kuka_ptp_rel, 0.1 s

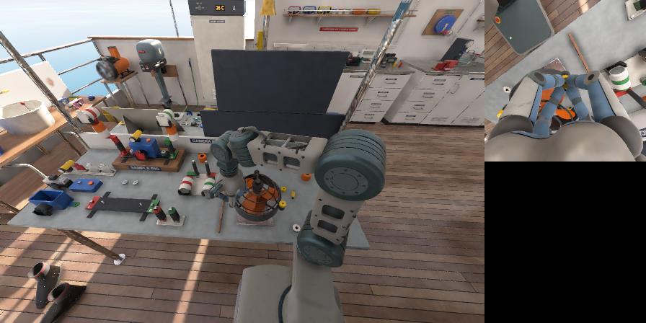R joints 6 -72 2 113 0 65 47, 357 274 186, 0 0 -100, 95 32 0, 12, tips 0 -16 157, 16 0 158, 0 16 158, -16 0 157. Torso joints 582. Base. Head 9 45. Camera 20 176 737, 70 11 -71, 16 -99 0

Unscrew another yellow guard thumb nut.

PTP_REL {A1 -0.89, A2 1.05, A3 -0.57, A4 0.62, A5 -0.03, A6 -0.07, A7 12.67}
